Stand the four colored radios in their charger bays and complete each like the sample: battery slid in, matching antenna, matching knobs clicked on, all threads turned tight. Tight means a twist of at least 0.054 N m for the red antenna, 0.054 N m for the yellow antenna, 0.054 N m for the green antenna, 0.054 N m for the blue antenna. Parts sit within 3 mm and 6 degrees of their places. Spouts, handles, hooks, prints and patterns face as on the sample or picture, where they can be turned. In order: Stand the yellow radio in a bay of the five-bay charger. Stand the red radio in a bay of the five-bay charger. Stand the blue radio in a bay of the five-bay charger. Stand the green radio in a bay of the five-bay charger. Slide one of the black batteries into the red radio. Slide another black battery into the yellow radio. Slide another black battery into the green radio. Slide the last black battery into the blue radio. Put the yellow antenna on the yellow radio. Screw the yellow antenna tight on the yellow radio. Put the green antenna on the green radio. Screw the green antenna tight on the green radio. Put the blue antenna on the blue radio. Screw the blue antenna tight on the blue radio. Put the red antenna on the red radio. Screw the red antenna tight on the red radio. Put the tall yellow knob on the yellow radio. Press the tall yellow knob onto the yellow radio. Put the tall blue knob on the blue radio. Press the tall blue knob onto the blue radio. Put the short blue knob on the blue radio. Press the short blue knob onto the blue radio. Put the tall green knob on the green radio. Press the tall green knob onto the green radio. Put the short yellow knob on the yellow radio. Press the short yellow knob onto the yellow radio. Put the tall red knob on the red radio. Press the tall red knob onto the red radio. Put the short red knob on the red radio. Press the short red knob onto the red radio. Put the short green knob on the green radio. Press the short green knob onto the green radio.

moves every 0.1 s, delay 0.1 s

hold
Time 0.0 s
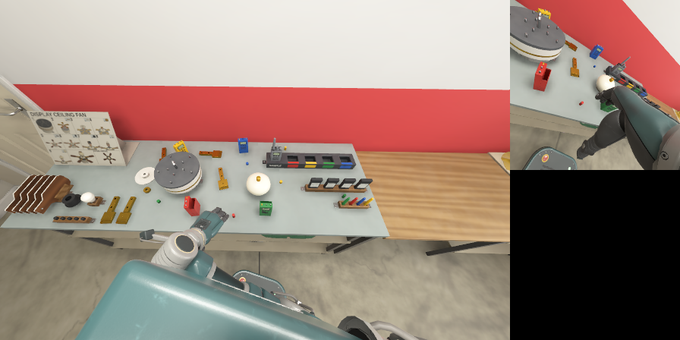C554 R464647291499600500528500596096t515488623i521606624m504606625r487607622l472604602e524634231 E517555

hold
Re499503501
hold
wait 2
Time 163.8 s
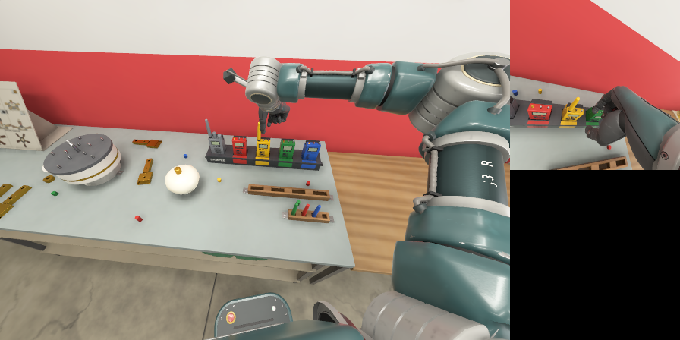C549 R511587369489599505543500590015t515526624i515569625m506543574r490540566l478539560e583531312 E491550

R509510477500464498500e540514474
R509510477500464498500e537515473
R509510477500464499500e532514473
R509510476500464499500
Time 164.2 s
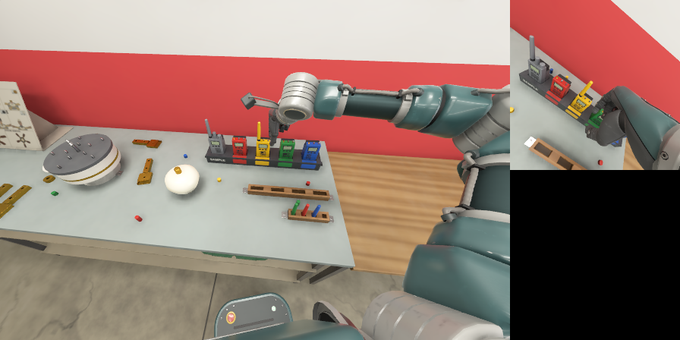C549 R515591360491600500491499600015t515526624i515569625m506543574r490540566l478539560e599537302 E491550

R509510476500464498500
R509509477500464498500
R509509477501463499500
R509510477501463499500
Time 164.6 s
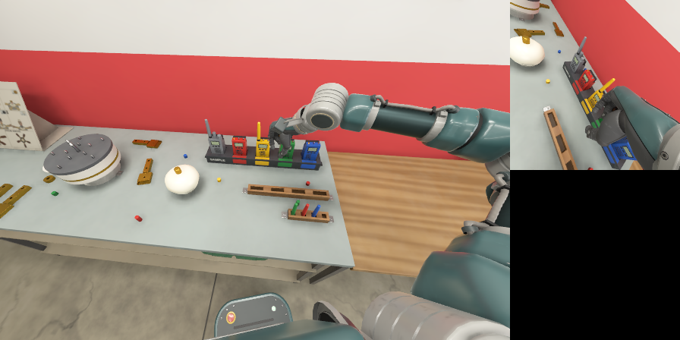C549 R519595350494600496443500582015t515526624i515569625m506543574r490540566l478539560e609542292 E491550

R509510476501464499500
R509510476501464499500
R509510476501463499500e504505494
R509510476502463499500
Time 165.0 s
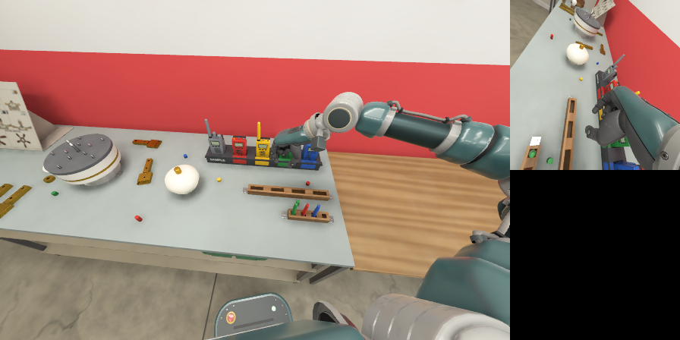C549 R524599340497600495409500542015t515526624i515569625m506543574r490540566l478539560e614547286 E491550

R509509476502463499500
R509510475501463500500
R509510476501463500500
R509510476501464500500
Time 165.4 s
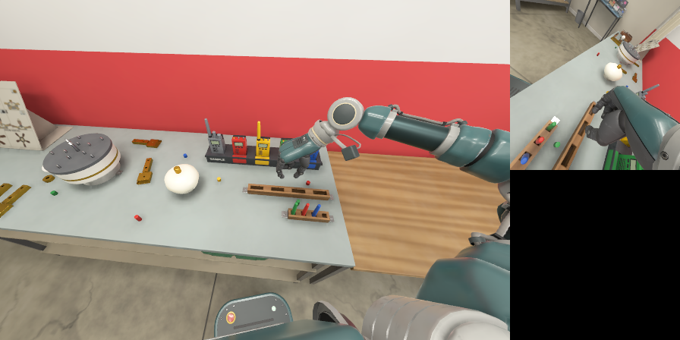C549 R528603330500600497401500489015t515526624i515569625m506543574r490540566l478539560e614549286 E491550

R508510476501464500500e495502508
R508511477501464500500e494499509
R507513481501466500500
R505516486501471500500
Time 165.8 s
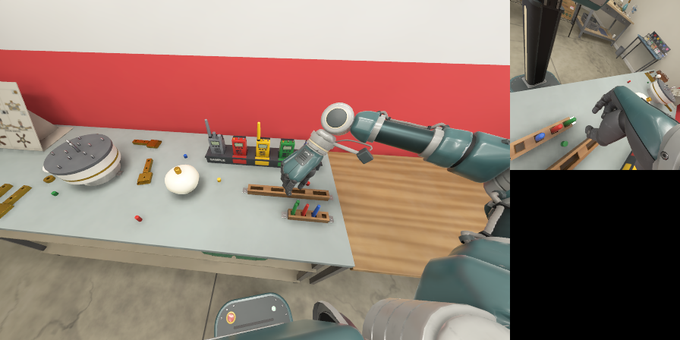C549 R532608321501600499419500441015t515526624i515569625m506543574r490540566l478539560e612550289 E491550

R502516493501481500500
R500515497500490500500
R500509499500496500500
hold
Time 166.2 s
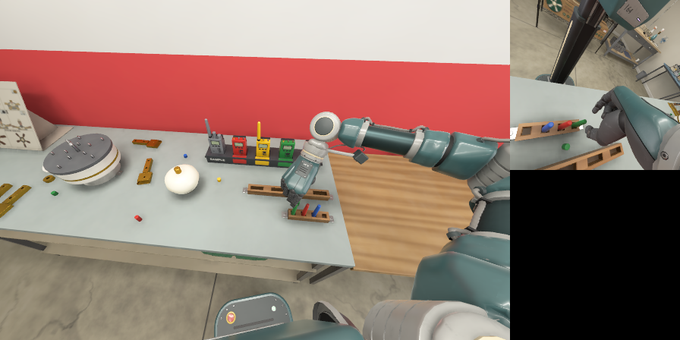C549 R534615317500600500441500419015t515526624i515569625m506543574r490540566l478539560e609552293 E491550

hold
hold
hold
R500510499
R501520499
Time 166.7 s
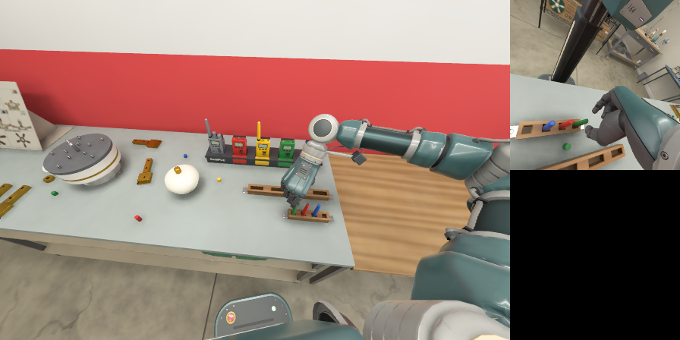C549 R534615318500600500442500419015t515526624i515569625m506543574r490540566l478539560e609552293 E491550

R501522499
R500518499500499500500
R500510499
hold
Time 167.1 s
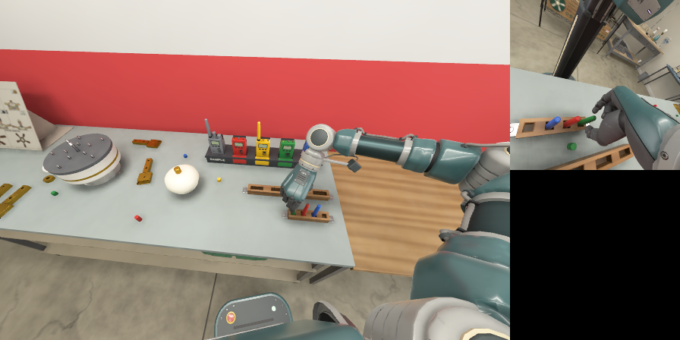C549 R535624318500600500442500418015t515526624i515569625m506543574r490540566l478539560e608555294 E491550

R499500499
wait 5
R500499499
hold
hold
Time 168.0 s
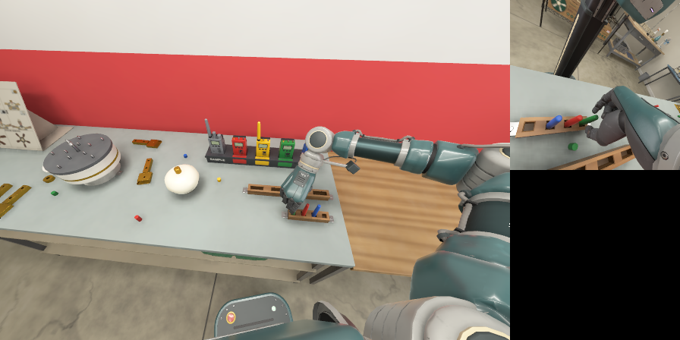C549 R535625318500600500442500418015t515526624i515569625m506543574r490540566l478539560e608556294 E491550

hold
Rt500504500i499496500
hold
Ri500496500
Rt500503500i500495500
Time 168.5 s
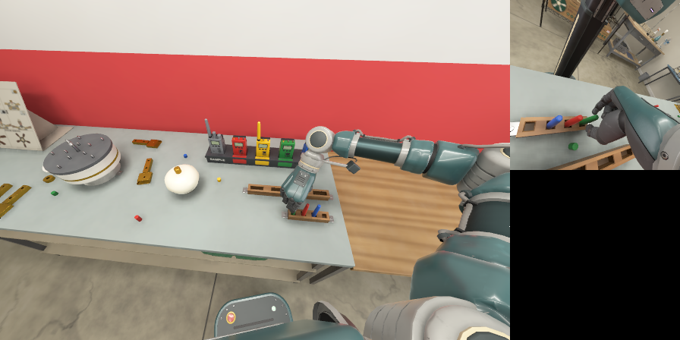C549 R535624318500600500442500418010t515529624i515566625m506543574r490540566l478539560e608556294 E491550

Rt500503500
Ri500495500
Rt500503500i501495500
Rt500503500i501495500
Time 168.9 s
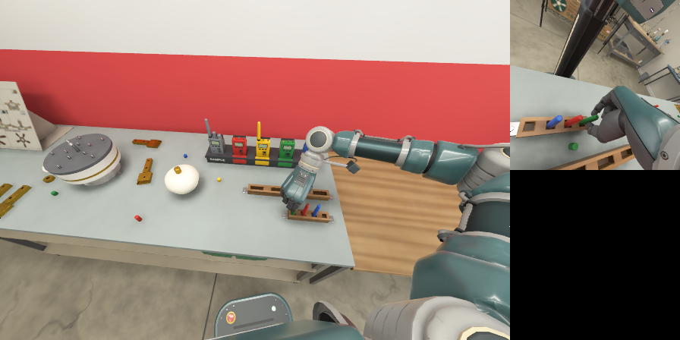C549 R535624318500600500442500418005t515532624i515560626m506543574r490540566l478539560e608556294 E491550

Rt500503500i501495500
Rt500503500i500495500
Ri500496498
Rt501508497i501492496m500500498r500500498l501501498
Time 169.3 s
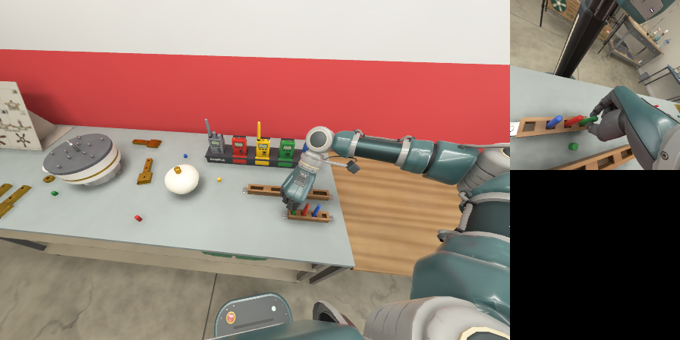C549 R535624318500600500442500418001t515533624i516557626m506543574r490540566l478539560e608556294 E491550

Rt501514495i502487494m501500497r500500497
Rr500500497l501501497
R499497499m500500497r500500497
R499488499t502513496m500500497r500500497l501500498
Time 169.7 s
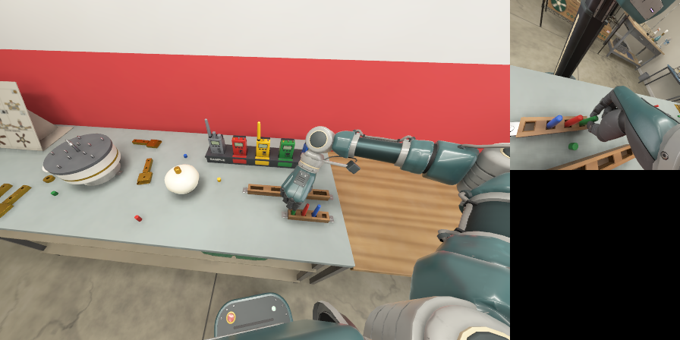C549 R535624318500600500442500418000t515535624i516556625m507543571r490540563l479540557e608556294 E491550

R499477500500501500500m500500497r500500497l500500498
R499470506500504500500e502489499
R497467516500508500500m500500497r500501497l500500498e499488501
R496469533500512500500e493488508
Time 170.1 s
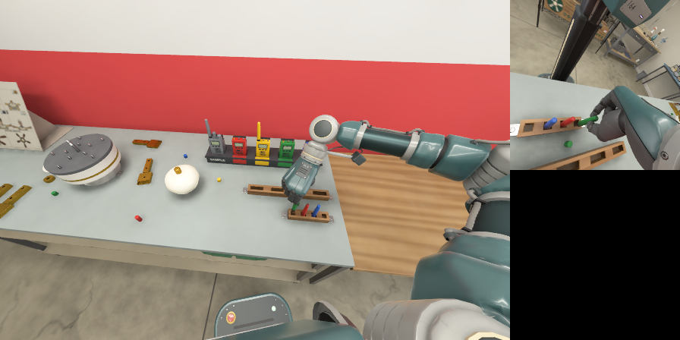C549 R535615320500600500439500421000t515535624i516556625m507544568r490540560l479540554e609554293 E491550

R495471548500515500500m500500497r500501497l500501498
R495472557500517500500
R495472558500517499500m500501497r500501498l500501498
R494471558501517499500e477488521
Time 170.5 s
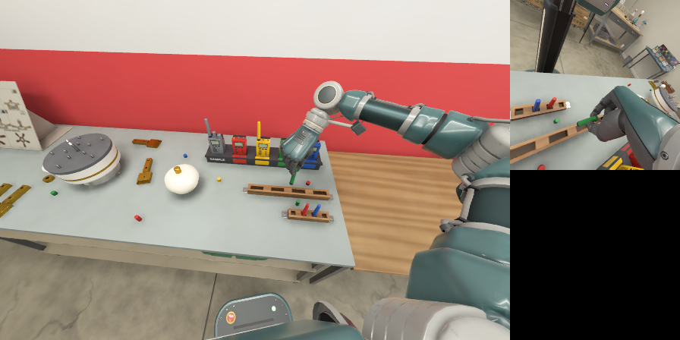C549 R533602341500600499423499436000t515535624i516556625m507544565r490541557l478541552e604549298 E491550

R494471558501518500500e474486522
R494471558501518500500
R495473557501517500500
R495477553501516500500
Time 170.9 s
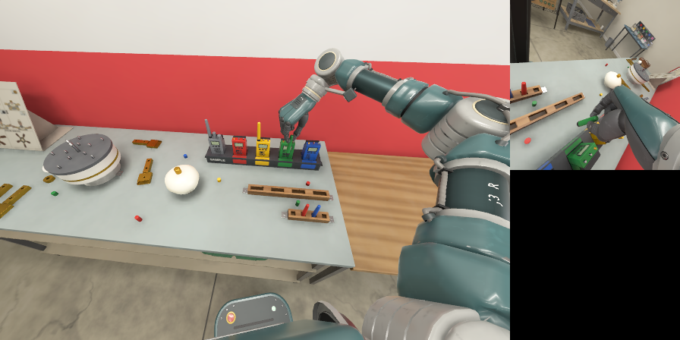C549 R530591366500600499409500458000t515535624i516556625m507545563r490542556l478541551e593544308 E491550

R496484546501514499500
R497499528501510499500
R498513511501505499500e491503504
R500513501
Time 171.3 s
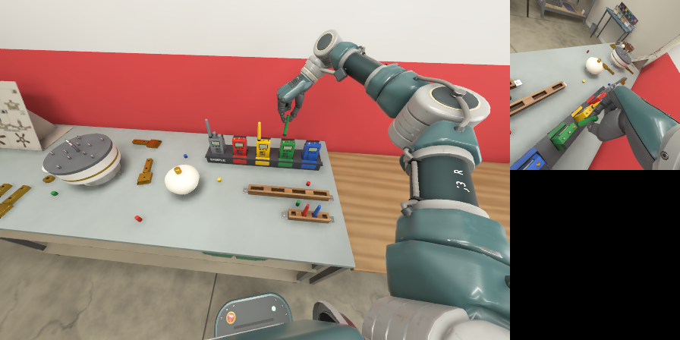C549 R529587382500600499403500474000t515535624i516556625m507545563r490542556l478541551e580543316 E491550

hold
R499500498
hold
hold
hold
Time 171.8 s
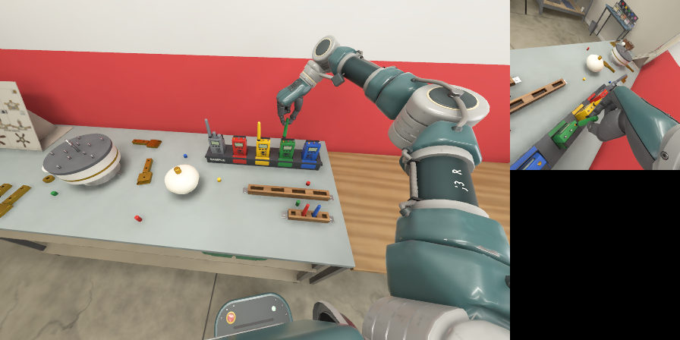C549 R529589382500600500403500475000t515535624i516556625m507545563r490542556l478541551e580543316 E491550

R499503498
R499507498
R500508498
R500507498500498500500
R499505498500493500500
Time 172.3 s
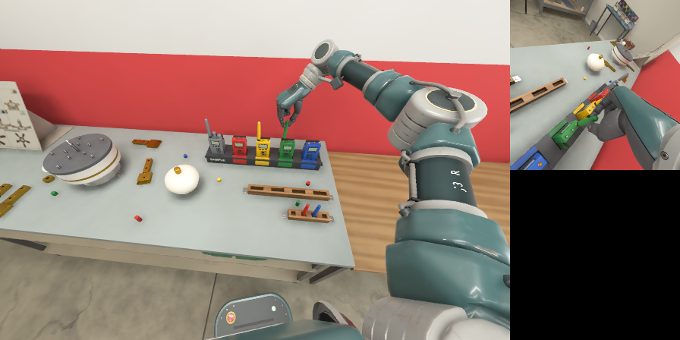C549 R529592382500600500403500475000t515535624i516556625m507545563r490542556l478541551e580544316 E491550

R498503498500489500500
R498502499500485500500
R499503498500482500500
R499503498500483500500
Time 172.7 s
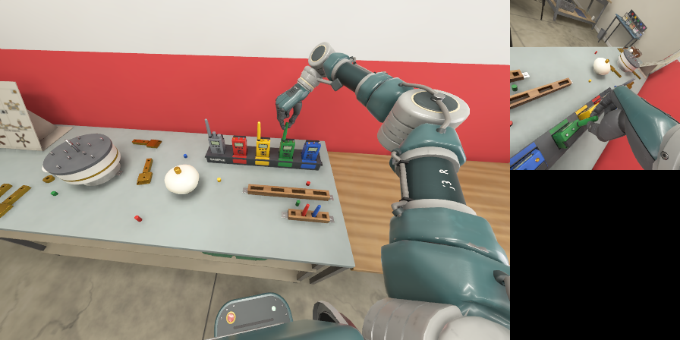C549 R529594382500600500408500461000t515535624i516556625m507545563r490542556l478541551e575546318 E491550

R499502498500487500500
R500502498500493499500
hold
hold
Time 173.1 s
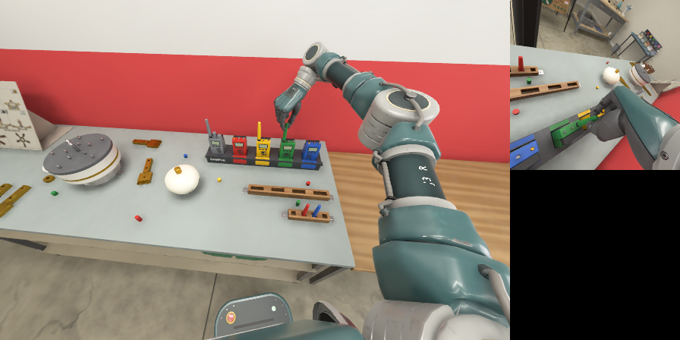C549 R529594382500600500417500444000t516535624i516556625m507545563r490542556l478541551e568547321 E491550

R500502499500500500500
hold
hold
R499502498500504499500
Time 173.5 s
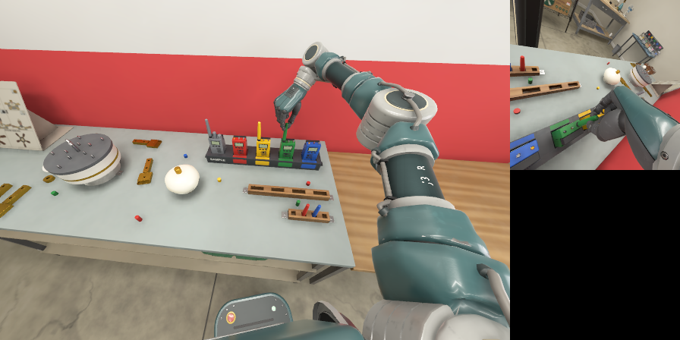C549 R529594382499600500418500443000t516535624i516556625m507545563r490542556l478541551e567547321 E491550

R499502498500510499500
R499502498500522500500e528498490
R500502499500534500500
R501502499500543500500
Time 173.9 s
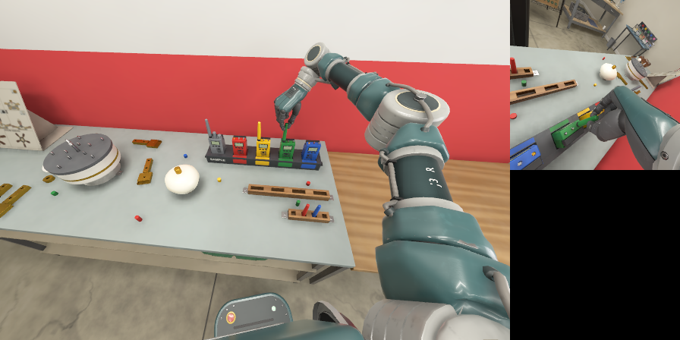C549 R529594382500600500410500456000t515535624i516556625m507545563r490542556l478541551e574546319 E491550

R500502499500549500500e546493473
R500502499500551500500
R499502499501550500500
R499501499501546501500e522485480
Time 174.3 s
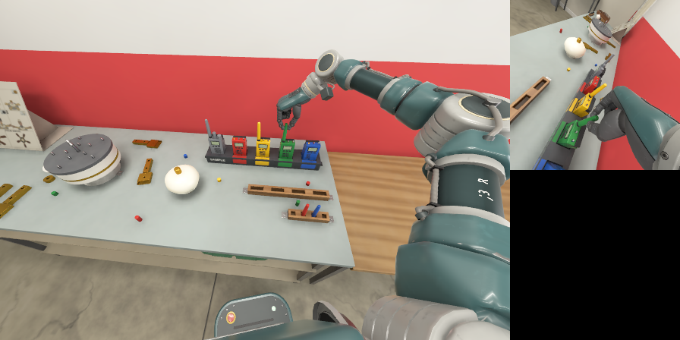C549 R529594382501600499402501521000t515535624i516556625m507545563r490542556l478541551e591543309 E491550

R499501499501542501500e512476484
R499501498500540501500
R499501498500538501500
R499502498500537501500e497485498
